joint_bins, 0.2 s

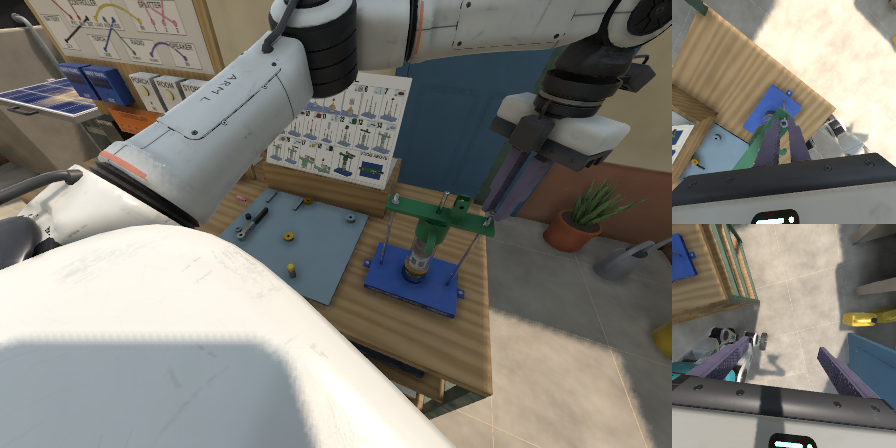R joints 147 73 -113 109 -64 115 -142, 337 -381 367, 0 0 -100, 0 -100 0, 128. L joints 110 14 -99 65 109 -94 29, 542 74 277, 0 0 -100, -38 -92 0, 15. Torso joints 360. Base. Head 45 46. Camera 127 57 551, 50 49 -71, 70 -71 0

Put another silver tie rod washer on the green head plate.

128 128 128 128 128 128 128 255 127 130 128 131 127 129 130 26 128 128 128 128 128 128
